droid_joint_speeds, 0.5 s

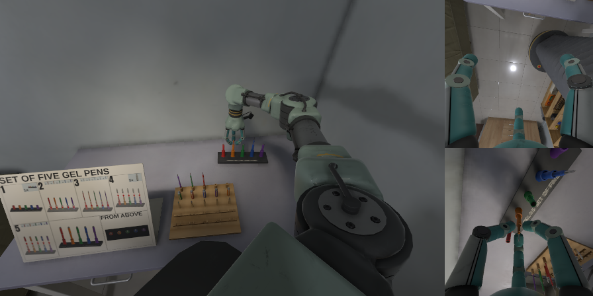R joints 76 61 -86 57 118 -95 -111, 513 -567 114, 0 1 -100, -72 70 1, 16, tips 0 -16 146, 14 8 147, -14 8 147. L joints 109 58 -80 126 -115 132 -67, 359 268 370, 0 1 -100, 0 -100 -1, 142, tips 0 82 147, 71 -41 147, -71 -41 147. Torso joints 378. Base. Head -45 42. Camera 85 -60 669, 52 -52 -67, -71 -71 0

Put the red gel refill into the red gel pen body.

[0.26, 0.10, -0.08, 0.31, 0.13, -0.26, 0.33, 0.89, 0.000, 0.000, 0.000, 0.000, 0.000, 0.000, 0.000, 0.000, 0.000, 0.01, 0.00, 0.00, -0.01, 0.00, 0.01, -0.01, 0.00, 0.000, 0.000, 0.000, 0.000, 0.000, 0.000, 0.000, 0.000, 0.000, -0.005, 0.000, 0.000, 0.000, 0.00, 0.00]
